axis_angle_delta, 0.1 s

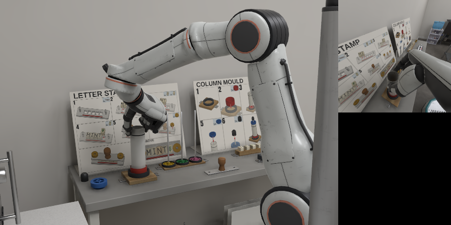R 689 -116 177, 55 -10 -83, -18 -98 0, 26, tips 21 34 176, 21 99 178, 9 64 89, -15 61 80, -31 59 73. Camera -251 672 515, 69 -69 -23, -71 -70 -2

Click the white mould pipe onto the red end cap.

position: 0.1 0.0 -1.0; gripper: 1.0; thumb: 0.4 3.3 -1.0; index: 0.5 -3.2 -1.0; middle: 0.0 -0.1 0.2; ring: 0.0 0.0 0.1; little: 0.1 0.0 0.1
